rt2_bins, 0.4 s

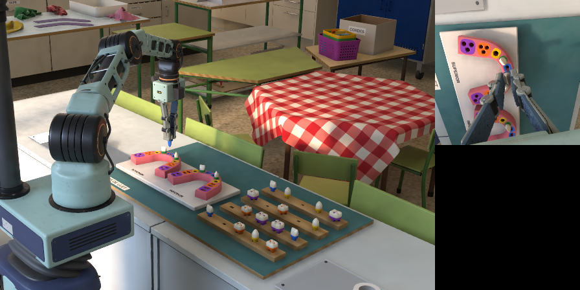R 592 391 126, 0 0 -100, 98 20 0, 13. Base. Camera -650 -1184 882, 63 68 -37, 74 -67 2

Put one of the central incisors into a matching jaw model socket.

0 128 127 122 128 128 130 239 128 128 128
